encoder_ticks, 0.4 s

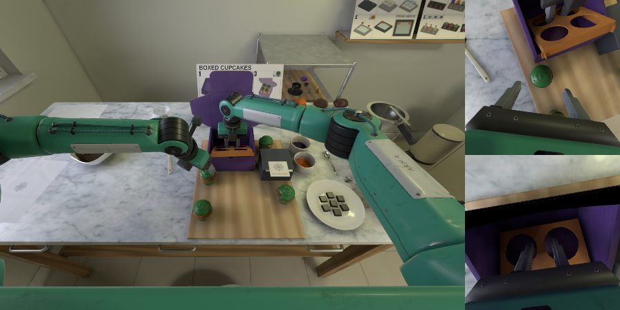R joints 81 8 -95 61 86 -80 53, 694 1 60, -2 1 -100, 2 -100 -1, 34. L joints 88 41 -100 121 66 -69 55, 530 107 137, 30 -17 -94, -50 -87 0, 82. Torso joints 745. Base. Head 0 48. Camera 136 1 634, 67 0 -74, 0 -100 0
2966,2137,964,2745,3024,1138,2648,34,3054,2516,912,3428,2802,1259,2675,82,745,0,0,2048,2047,2593

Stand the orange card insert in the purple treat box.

2965,2135,964,2741,3025,1137,2646,29,3054,2516,912,3428,2802,1259,2675,82,745,0,0,2048,2047,2593
